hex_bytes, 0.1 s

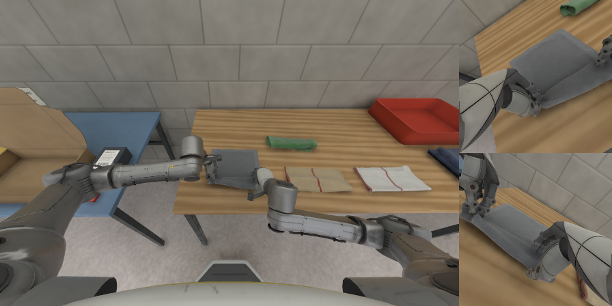R 110 601 342, -14 98 15, -1 -15 99, 40, tips 14 23 134, 25 79 136, 7 78 136, -12 79 131. L -75 594 373, 12 93 -34, -9 -34 -94, 0, tips 19 -50 133, 27 -64 136, 7 -65 134, -11 -55 129. Base. Head 0 49. Camera 643, 0 75 66, 100 0 0

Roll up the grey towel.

7F87FD8378008008009E9800800800800800800800800800800800800800800800800800800FFF800800800800800800800800800800800800800800800800800
